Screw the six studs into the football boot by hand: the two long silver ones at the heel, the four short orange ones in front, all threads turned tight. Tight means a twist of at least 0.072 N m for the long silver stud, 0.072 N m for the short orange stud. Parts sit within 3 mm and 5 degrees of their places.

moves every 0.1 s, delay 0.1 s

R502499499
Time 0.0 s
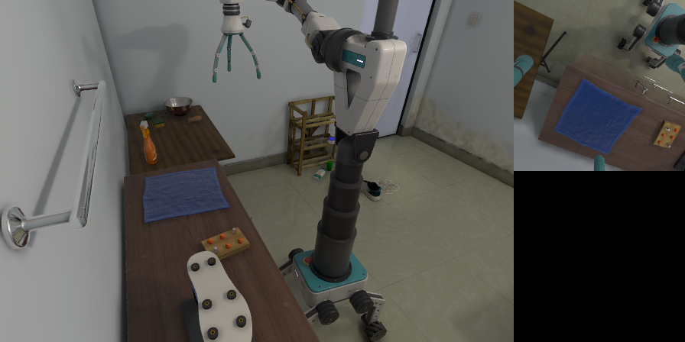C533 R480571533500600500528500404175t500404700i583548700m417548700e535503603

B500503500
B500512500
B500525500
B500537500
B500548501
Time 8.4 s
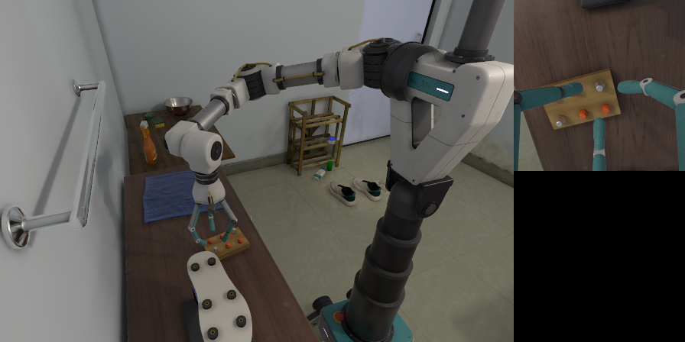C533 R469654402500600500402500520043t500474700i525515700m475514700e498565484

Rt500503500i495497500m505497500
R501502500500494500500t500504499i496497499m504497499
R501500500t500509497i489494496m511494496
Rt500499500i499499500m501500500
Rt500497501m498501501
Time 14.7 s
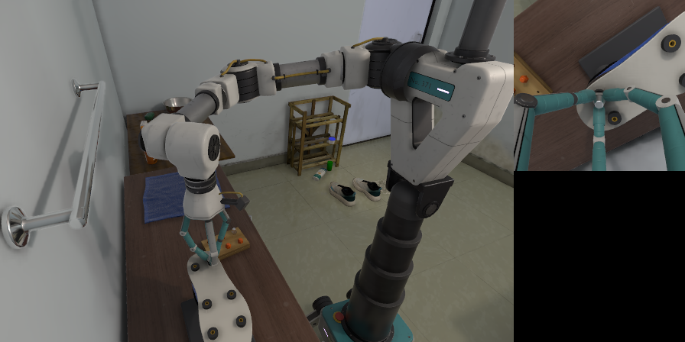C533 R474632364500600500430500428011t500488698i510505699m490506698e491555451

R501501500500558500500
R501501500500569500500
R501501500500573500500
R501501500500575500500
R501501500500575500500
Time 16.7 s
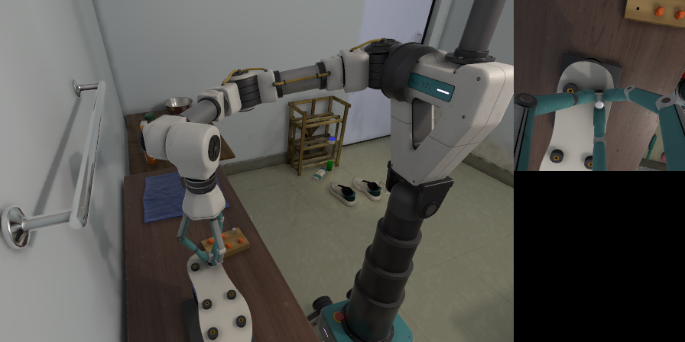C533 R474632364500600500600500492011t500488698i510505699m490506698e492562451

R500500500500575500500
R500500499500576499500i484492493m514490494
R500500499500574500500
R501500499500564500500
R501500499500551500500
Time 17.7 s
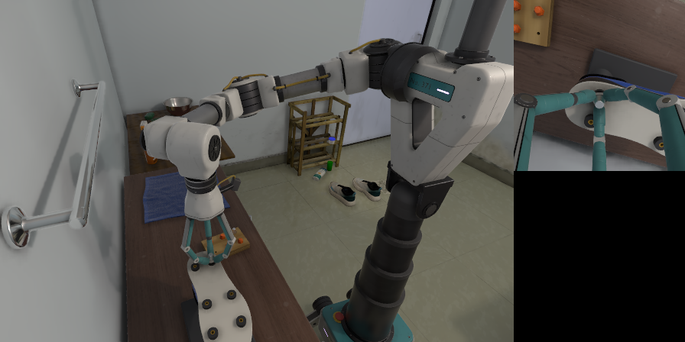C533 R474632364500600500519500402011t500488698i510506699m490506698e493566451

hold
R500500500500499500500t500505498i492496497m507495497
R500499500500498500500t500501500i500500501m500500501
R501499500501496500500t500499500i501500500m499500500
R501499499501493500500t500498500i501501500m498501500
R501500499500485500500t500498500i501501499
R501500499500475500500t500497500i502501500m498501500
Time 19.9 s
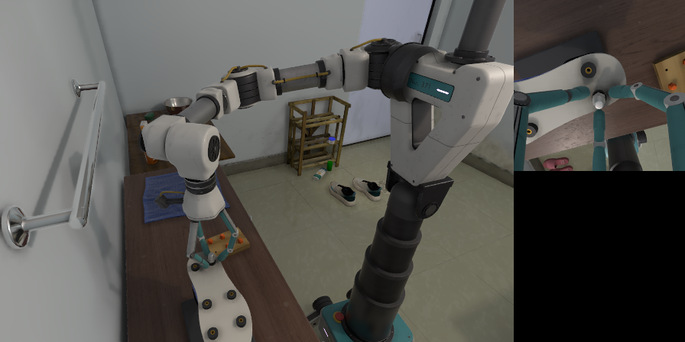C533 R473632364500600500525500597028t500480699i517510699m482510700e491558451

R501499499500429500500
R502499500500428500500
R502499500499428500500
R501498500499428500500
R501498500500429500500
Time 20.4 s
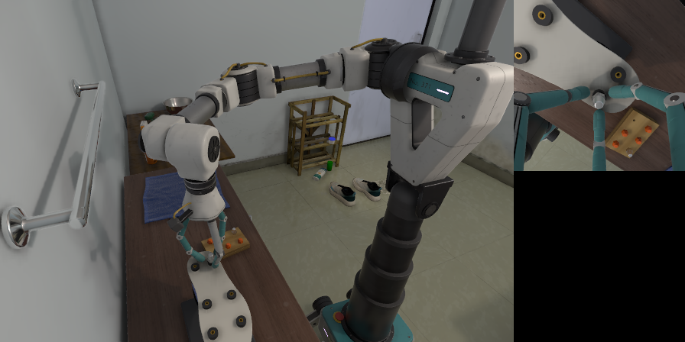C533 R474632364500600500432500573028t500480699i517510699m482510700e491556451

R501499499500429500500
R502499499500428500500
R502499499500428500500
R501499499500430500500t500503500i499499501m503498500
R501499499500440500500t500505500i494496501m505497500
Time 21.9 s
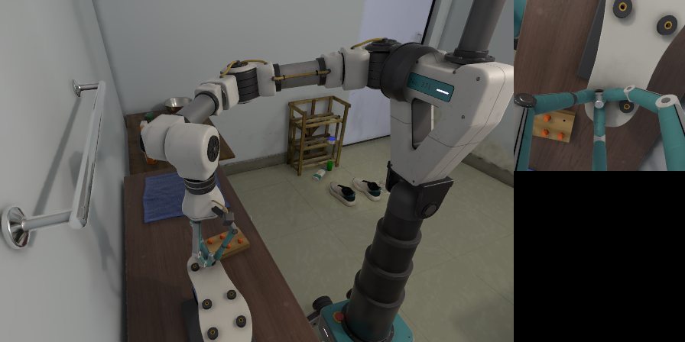C533 R473632364500600500400500496010t500488698i510505699m491506699e491556451

R501498499501572500500t500518493i475487488m523486488
R501498499501573500500
R501498499501573500500
R501498499500573501500
R501498499500572501500
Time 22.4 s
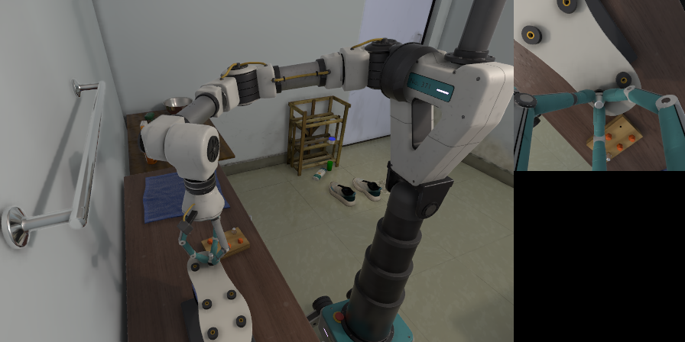C533 R473632364501600500443500582010t500488698i510506699m490506699e491557451

R501498499500572501500
R501498499500573500500
R501498499500573500500
R501498500500573500500
R501498500500573500500
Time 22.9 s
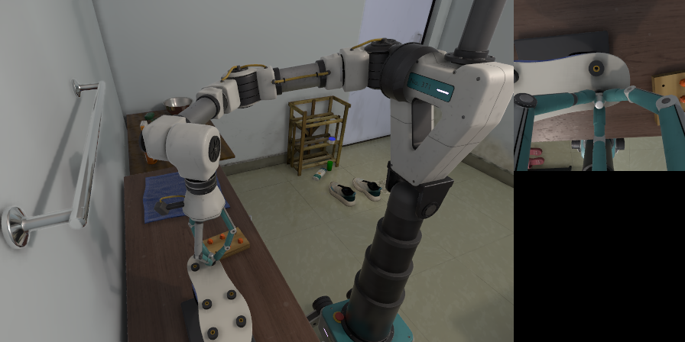C533 R474632364500600500540500592010t500489698i510506699m490506699e492559451

R501498500500573500500
R501498500501573500500
R501498500501572500500
R501498499501572500500
R501498500500572500500
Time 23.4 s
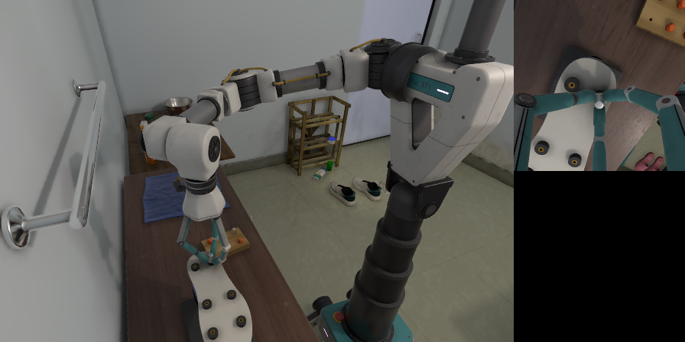C533 R474632364500600500599500515010t500489698i510506699m490506699e492561451

R501498500500573500500
R501498500500573500500
R501498500500573500500
R501498500500571500500t500517494i476485488m524485488
R501498500500561500500
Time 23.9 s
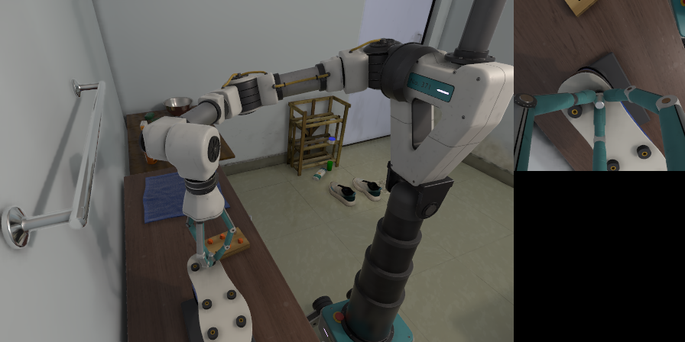C533 R474632364500600500565500424010t500489698i510506699m490506699e493564451

R501498500501549500500t500513496i481489492m518488492
R501498500501533500500t500504499i493496498m506496498
R501498500500519500500t500499500i500501500m499500500
R501498500500509500500t500499500i501501500m499500500
Rt500498499i501501499m498500499
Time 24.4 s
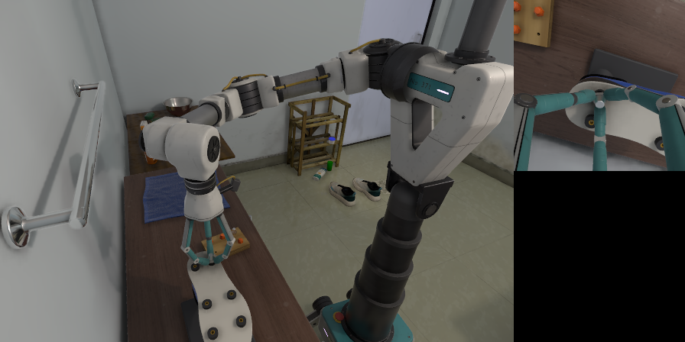C533 R473632364500600500515500401014t500487698i512507700m489507699e493566451

Rt500498499i501501499m498500499
Rt500495500i504502499m495502500
Rt500495501i504502500m495503500
Rm496502501
R502499499500494500500t500498501
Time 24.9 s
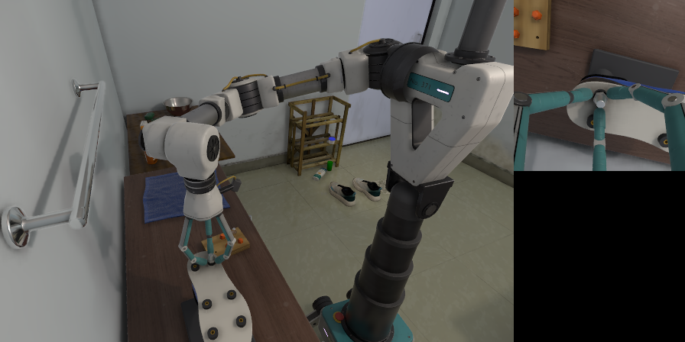C533 R473632364500600500513500401025t500482698i516509699m484510699e493566451

R502499499500483500500
R502499499500467500500t500499501
R501499499500450501500
R501499499500437501500
R501499499500430500500
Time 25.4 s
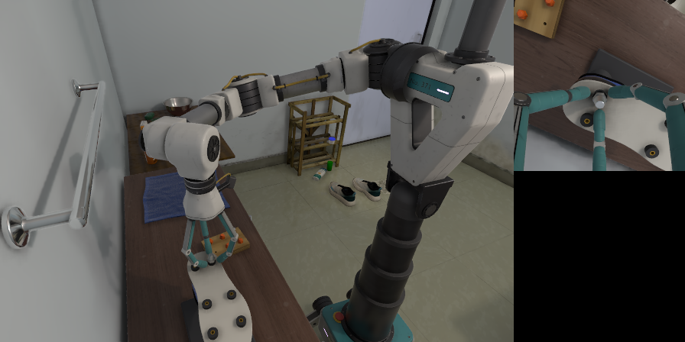C533 R473632364500600500550500413027t500480700i517510699m483510700e492564451

R501499499500428500500
R501499499500427500500
R502499499500427500500
R502499500500426500500
R502499500500426500500
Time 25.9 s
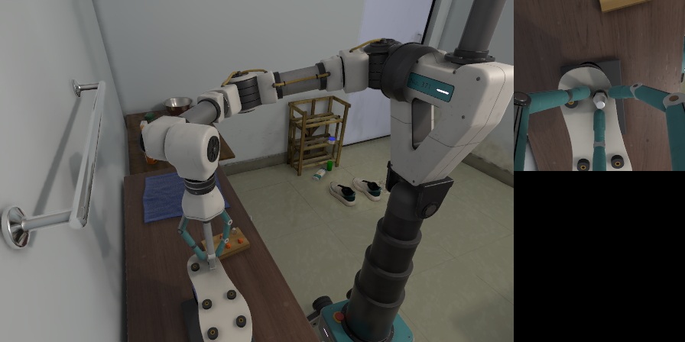C533 R473632364500600500600500496027t500480700i517510699m483510700e492561451

R501499500499426500500
R501499499499427500500
R501499499499427500500
R501498499500427501500
R501499500500426501500
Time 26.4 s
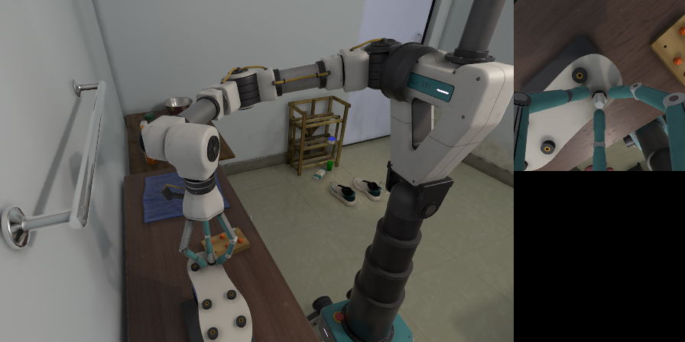C533 R473632364501600500556500583027t500480700i517510699m483510700e492559451

R502498500500426501500
R502499499500426500500
R502499499500426500500
R501499499500427500500
R501499499500427500500
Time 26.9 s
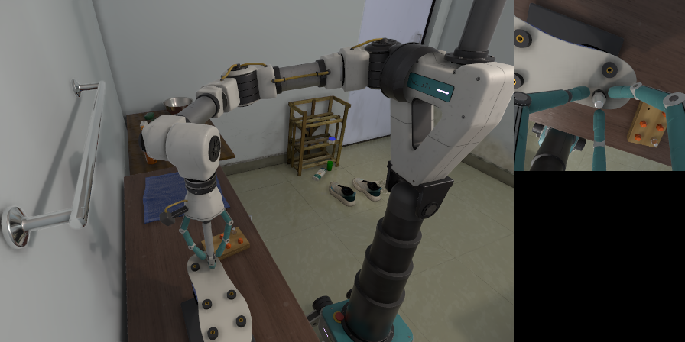C533 R474632364500600500458500591027t500480700i517510699m483510700e491557451

R501499500500427500500
R501499500500426500500
R501499500500426500500
R501499499500426500500
R502499499500427500500
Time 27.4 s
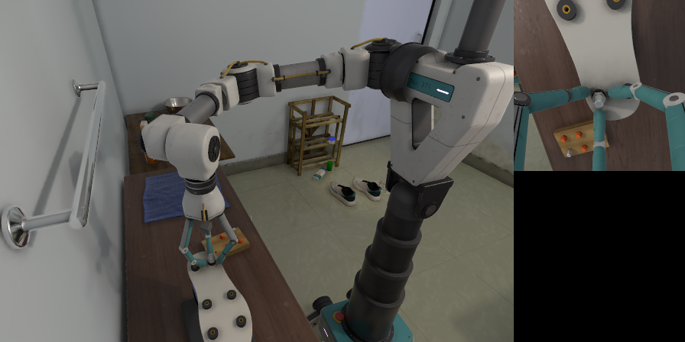C533 R473632364500600500401500511027t500480700i517510699m483510700e491555451

R502499499500433500500t500505500i497498501m504497500
R502499499500443500500
R501499500500460500500t500505500i496498500m504498500
R501499500500477500500t500505500i495497500m505498500
R501498500500496500500t500503499i495497499m504498499
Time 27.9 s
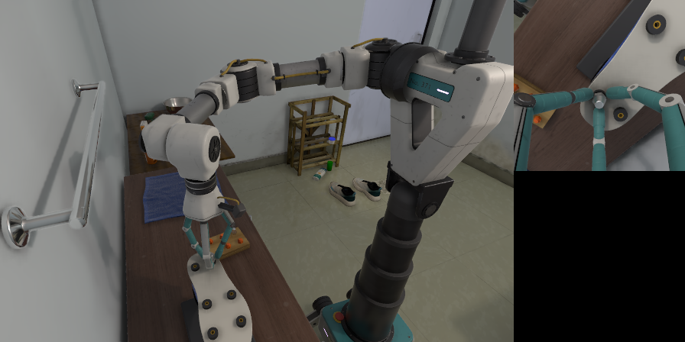C533 R473632364500600500423500436017t500486700i514508700m487507700e491554451

R501498499500513500500t500509496i488493495m512493495
R501499499500532500500t500515494i480489491m518489492
R501499499500549500500t500517494i478488490m520488491
R501498499500562500500t500517494i478488490m520488491
R501498499500569500500t500514495i482490492m516490493
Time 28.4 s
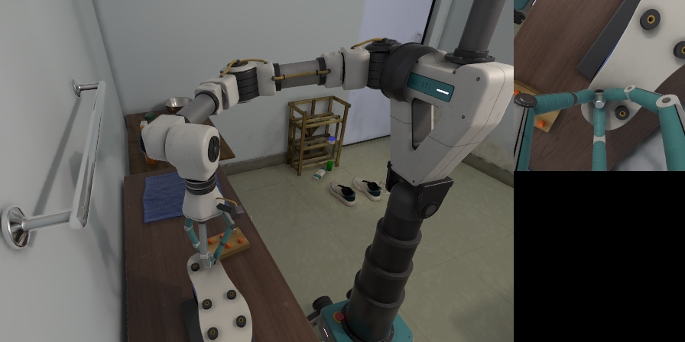C533 R473632364500600500407500464010t500488698i511506699m490506699e491555451

R501498499500571500500t500513496i483491493m515491494
R501498499500572500500t500515495i481490492m518489492
R501498499500573500500t500517493i478488490m521488490
R501498499501573500500t500519493i476487489m523487489
R501498499501573500500
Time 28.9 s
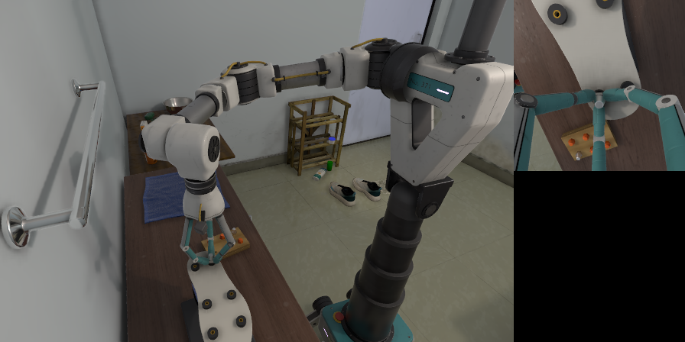C533 R474632364500600500419500559010t500488698i510506699m490505699e491557451

R501498499501573500500t500519493
R501498500500573500500i477486489
R501498500500572501500
R501498500500572501500
R501498500500572500500
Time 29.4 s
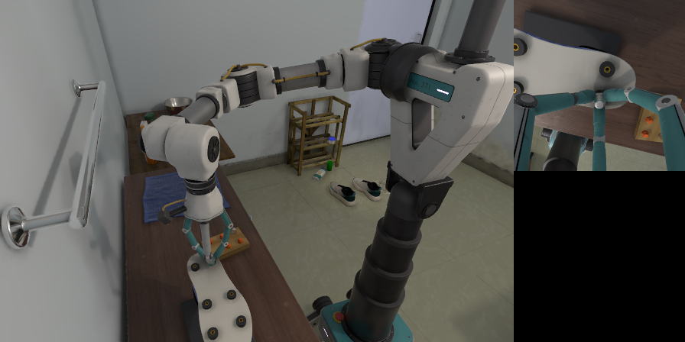C533 R474632364500600500506500600010t500489698i510506699m490506699e491558451

R501498500500573500500
R501498500500573500500
R501498500501573500500
R501498500501573500500
R501498500500573500500
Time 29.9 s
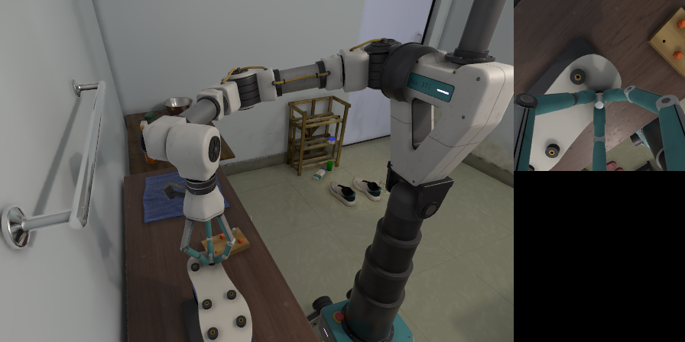C533 R474632364500600500588500547010t500489698i510506699m490506699e492561451

R501498500500573500500t500518493m524486488
R501498500500572500500
R501498500500572500500
R501498500500570500500
R501498500500567500500
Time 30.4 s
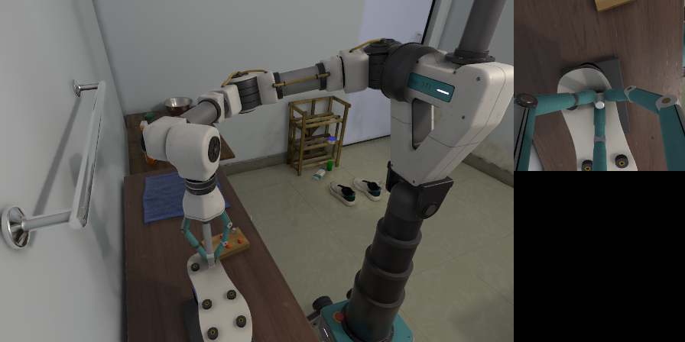C533 R473632364500600500587500451010t500489698i510506699m490506699e492563451

R501498499501560500500
R501498499501551500500i476485488m523485489
R501498499500540500500
R501498500500530500500
R501498500500520500500
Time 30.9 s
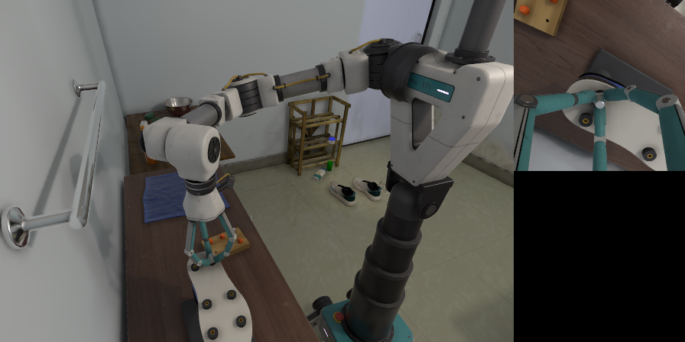C533 R473632364500600500531500405010t500489698i511506699m491506699e493565451

R501498500500511500500
R501498499500505500500
hold
Rt500517494i475486488m522484489
hold
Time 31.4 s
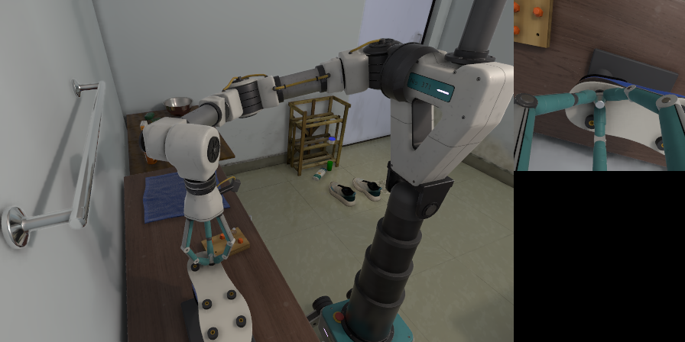C533 R473632364500600500517500401010t500489698i511505699m491506699e493566451

Rt500513495i481490491m517488492
R501498500500499500500t500505499i493496498m506496498
R501498500500498500500t500499500i501500500m500501500
R501498500500496500500i501500500m499501500
R502498500500493500500t500498500i501500500m499501500
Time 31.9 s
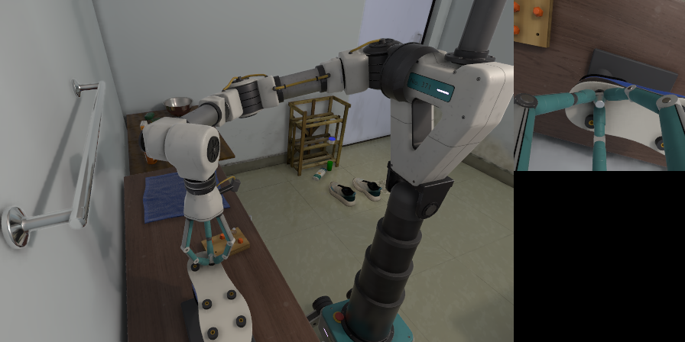C533 R473632364500600500518500402014t500487699i512507700m489507699e493566451

R502499499500485501500t500498500i501500500m498501500
R502499499500474501500t500495500i505502500m495503500
R502499499500458500500t500495500i505503499
R501499499500444500500m496502500
R501499499500434500500t500498500i501501500
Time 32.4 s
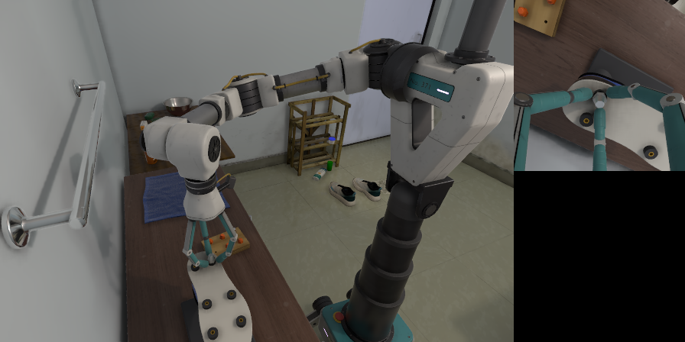C533 R473632364500600500550500413025t500481699i517509699m484510699e493564451

R501499499500430500500
R501499500500428501500m499500500
R502499500500427501500
R502499500500427500500t500499501
R502498499500427500500
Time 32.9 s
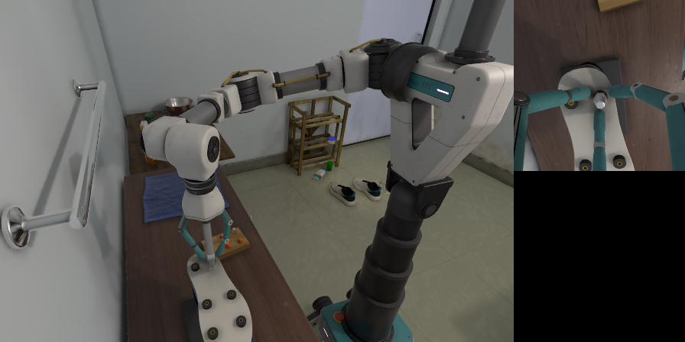C533 R473632364500600500600500493027t500480699i518510699m483510699e492561451

R501498499500427500500
R501499499500427500500
R501499499500427500500
R501499499500427500500
R501499500499427500500
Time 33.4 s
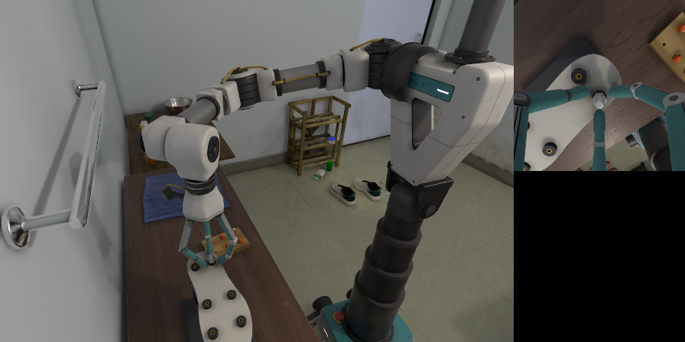C533 R473632364500600500559500581028t500479700i518510699m482510699e492559451

R502499500499427500500
R502499500499427500500
R502499499500427500500
R501499499500428501500
R501499499500428501500
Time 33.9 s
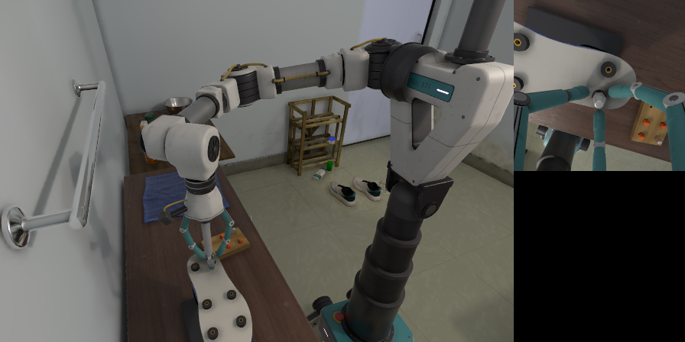C533 R474632364500600500462500592028t500479700i518510699m482510699e491557451

R501498500500427500500
R501498500500427500500
R501499499500427500500
R502499499500427500500
R502499499500427500500
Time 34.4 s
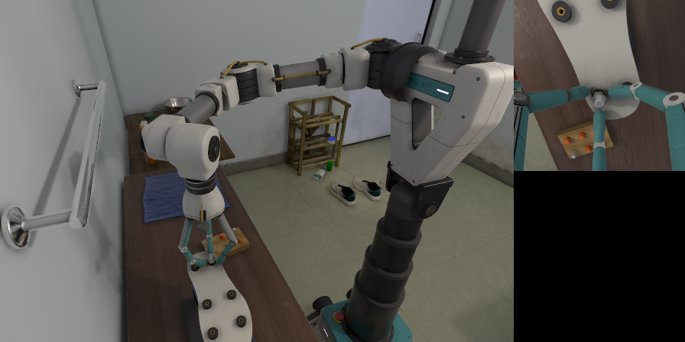C533 R473632364500600500401500517028t500479700i518510699m482510699e491555451

R501499499500429500500t500504500i498499500m502499500
R501499500500439500500t500506500i496498500m504498500
R501499500500451500500t500506500i496498500
R501499500500469500500t500506500i496498500m504498500
R501499499500486500500i496498500m504498500
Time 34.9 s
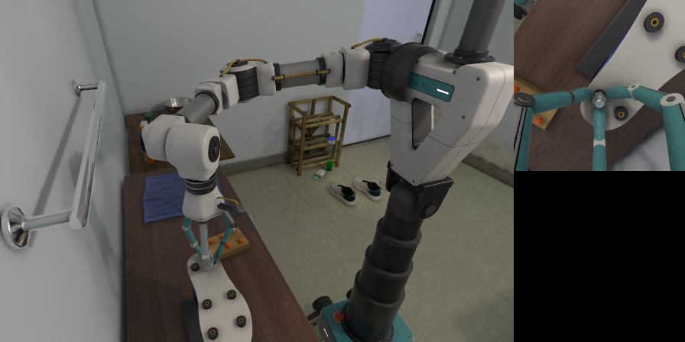C533 R473632364500600500423500436018t500486700i514508699m486508699e491554451

R501499499500503500500i496498500m504498500
R501499499500517500500t500505498i495498498m504498498
R501499499500532500500t500512495i488493495m511493495
R501499499500543500500t500517493i482490492m517490492
R501498499500548500500t500517494i481489492m517489493
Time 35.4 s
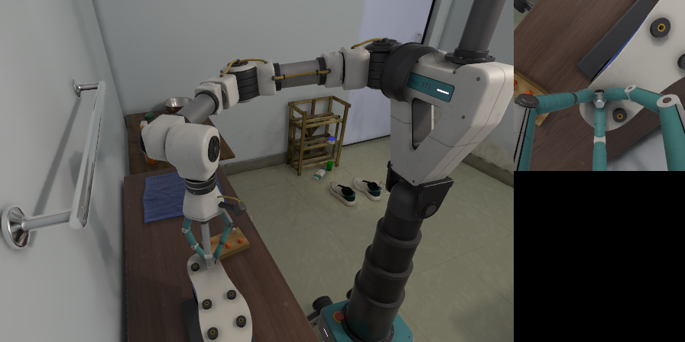C533 R473632364500600500415500448011t500488699i511506699m490506698e491555451

R501498499500548500500t500520492i477487489m521487490
R501498499500543500500i476487489m521486490
R501498499500536500500t500520492
R501498499500528501500
R501498499500520501500
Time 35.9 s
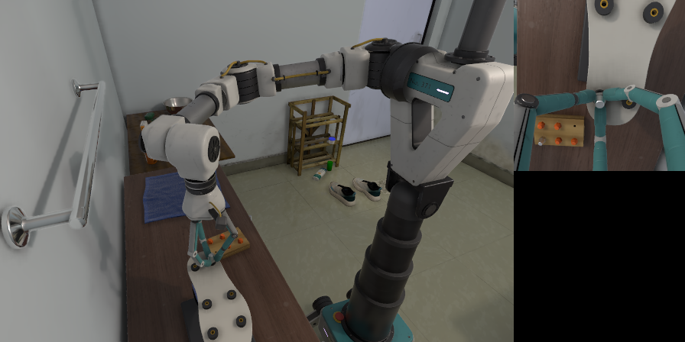C533 R474632364501600500400501505010t500489699i511505699m491507698e491556451

R501498499500512500500
R500498499500506500500i474489488m519484490
hold
Ri474490488m518483490
hold
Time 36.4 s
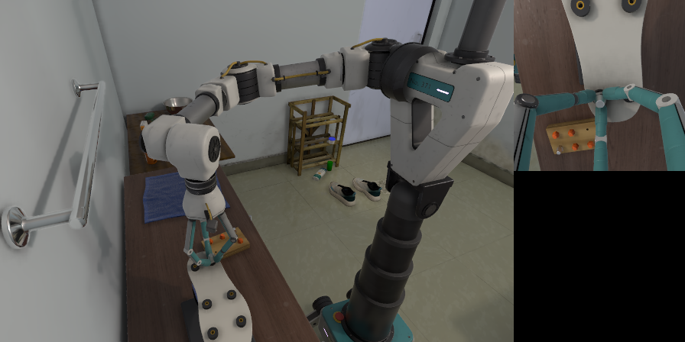C533 R474632364500600500402500519010t500489699i512504699m492507698e491556451

hold
R501498499500511500500
R501498499500522500500i473491488m518482490
R501498499500529500500
R500498499500528500500
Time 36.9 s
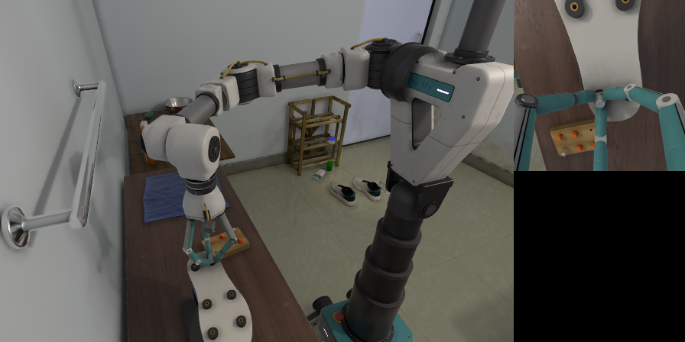C533 R474632364500600500405500532010t500489699i511505699m492507698e491556451

R500498499500520500500
Ri472492488m516480490
R500498498500505501500
Ri471495488m515479490
hold
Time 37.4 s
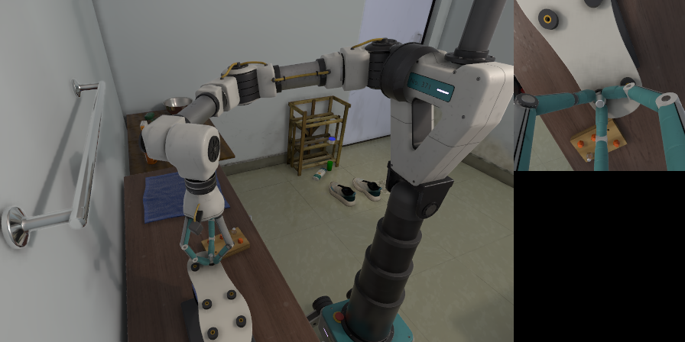C533 R474632364500600500415500552011t500489699i512503699m493508698e491556451

Ri470495488m514477490
R500498498500499500500t500510497i485497495m508490496
R500498498500497500500t500501500i500499500m501500500
R500497498500494500500t500499500i501500500m499500500
R500497498500492500500t500499500i501501500m498500500
